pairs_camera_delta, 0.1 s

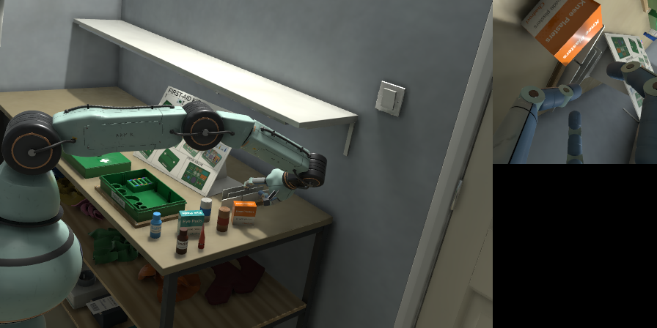R 45 90 1604, -54 29 79, -26 -95 17, 49, tips 0 0 141, 42 24 146, -42 24 146. Base. Camera 779, 14 -92 -38

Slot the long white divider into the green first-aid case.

position x=+9 y=+6 z=-7 rotation rx=-1.9 ry=-0.5 rz=-0.9 thumb thumb_x=+0 thumb_y=+1 thumb_z=+0 index index_x=+0 index_y=+0 index_z=+0 middle middle_x=+0 middle_y=+0 middle_z=+0 | base forward=+0 left=+0 turn_left=+0.0
